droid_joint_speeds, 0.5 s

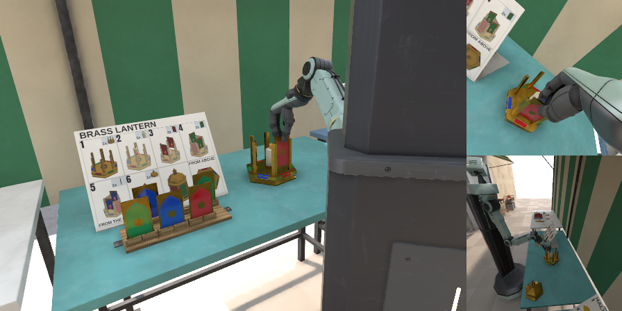R joints -22 10 111 17 -85 -23, 540 271 950, 3 3 -100, 65 76 4, 0, tips 20 47 148, 31 65 150, 8 65 149, -13 51 67. Torso joints 709. Base. Camera -468 139 1240, 90 28 -33, 28 -96 -6

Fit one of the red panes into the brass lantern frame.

[0.00, -0.04, -0.09, 0.00, 0.12, -0.04, 1.00, -0.002, -0.022, 0.008, 0.002, 0.011, 0.004, 0.001, 0.012, 0.004, 0.000, -0.002, 0.000, 0.000, 0.000, 0.000, 0.000]
